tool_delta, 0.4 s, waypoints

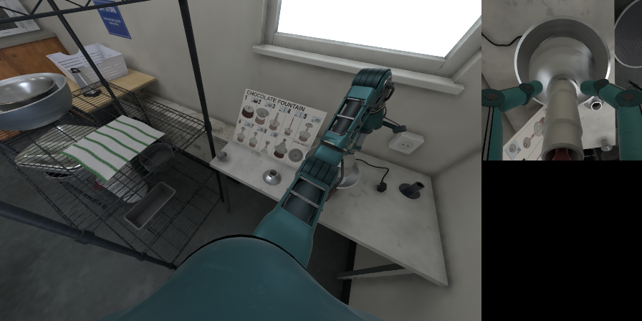R 390 421 419, 0 100 0, -96 0 -28, 57, tips 0 -37 152, 32 18 152, -32 18 153. Base. Head 0 51. Camera 688, 0 78 63, 100 0 0

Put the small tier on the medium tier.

R500500481500500500501t500500500i500500500m500500500
